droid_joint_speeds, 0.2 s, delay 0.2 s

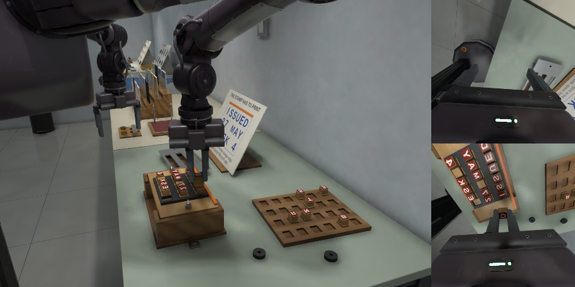R joints 101 50 -120 137 -70 -11 122, 296 -179 895, 0 0 -100, 78 -63 0, 17. L joints 94 69 -112 131 -75 -11 53, 330 256 891, 0 0 -100, 99 -13 0, 110. Torso joints 748. Base. Camera -87 -661 1203, 63 69 -36, 74 -67 -1

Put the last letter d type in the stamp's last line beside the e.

[-0.27, -0.57, 0.01, -0.02, 0.01, -0.28, 0.27, 1.00, 0.00, 0.00, 0.00, 0.00, 0.00, 0.00, 0.00, 0.00, 0.000, 0.000, 0.000, 0.00]
